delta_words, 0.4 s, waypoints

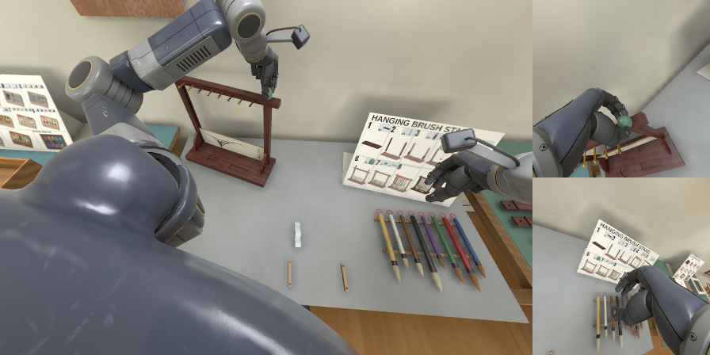R 359 334 183, -1 100 0, 55 1 83, 28, tips 15 25 125, 24 68 126, 6 68 126, -10 40 66, -22 39 60. L 5 303 494, 0 100 0, -29 0 -96, 18, tips 16 -30 124, 24 -63 125, 6 -63 125, -9 -40 59, -21 -40 54. Base. Head 34 57. Camera 675, 0 84 54, 100 0 0

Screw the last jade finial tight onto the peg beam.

R right 1t500500500i500500500m500500500r500500500l500500500 L away 1 cw 49 close 14t501485495i499509497m499507497r500499497l500499498 B500500500
